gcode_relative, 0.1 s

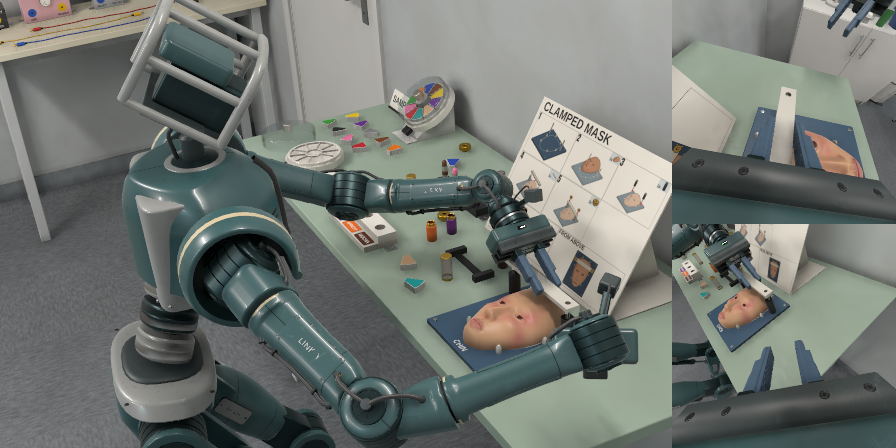R 521 -425 145, 35 71 -61, 90 -44 1, 31. L 575 -163 92, 11 -83 -55, -99 -13 0, 25. Base. Camera -66 -1487 1024, 18 86 -47, 96 -26 -11

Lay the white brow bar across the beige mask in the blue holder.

T2 G91 G1 X0.1 Y-0.1 Z-0.6 A0.0 B0.0 C-0.2 S0.5
